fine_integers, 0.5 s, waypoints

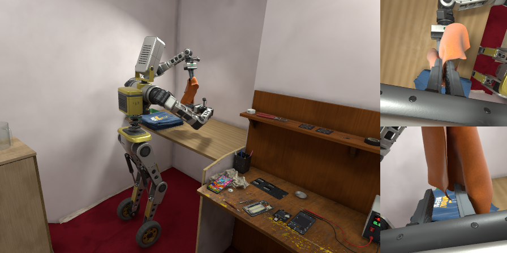R 465 16 1055, -30 95 10, 95 30 0, 35. L 488 14 1278, 3 -31 -95, -99 -11 0, 8. Base. Camera -729 -1417 1492, 62 72 -32, 77 -63 6
46527,1561,105516,-9225,-12538,-10152,3476,48785,1420,127757,21708,-19394,3434,770,0,0,0

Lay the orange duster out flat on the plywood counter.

46724,1749,105518,-9180,-12530,-10198,1176,48780,1420,127766,21689,-19414,3458,536,-3,0,-1
